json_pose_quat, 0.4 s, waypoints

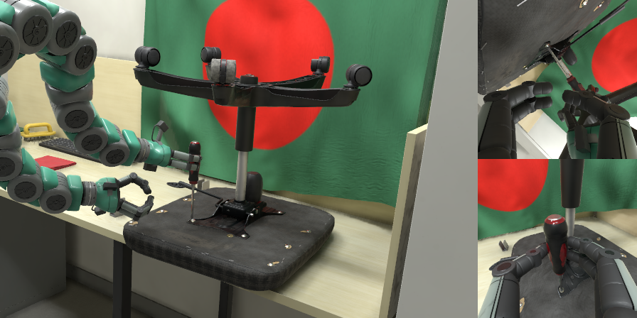R 776 -326 244, 85 -46 -26, -48 -88 -1, 25, tips 0 -21 144, 12 21 146, -12 21 145. L 683 -266 156, 75 -65 -13, 57 53 63, 12, tips 0 15 129, 12 -14 130, -12 -14 130. Camera -406 -931 591, 90 36 -25, 39 -92 7
{"right": {"position": [0.776, -0.326, 0.244], "rotation": [0.147, 0.767, -0.199, 0.592], "gripper": 0.025, "thumb": [0.000, -0.021, 0.144], "index": [0.012, 0.021, 0.146], "middle": [-0.012, 0.021, 0.145]}, "left": {"position": [0.683, -0.266, 0.156], "rotation": [0.661, 0.483, 0.575, -0.011], "gripper": 0.012, "thumb": [0.000, 0.015, 0.129], "index": [0.012, -0.014, 0.130], "middle": [-0.012, -0.014, 0.130]}}

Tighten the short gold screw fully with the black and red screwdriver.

{"right": {"position": [0.777, -0.332, 0.248], "rotation": [0.031, 0.790, -0.052, 0.610], "gripper": 0.010, "thumb": [0.000, 0.006, 0.132], "index": [0.012, -0.002, 0.136], "middle": [-0.012, 0.000, 0.137]}}
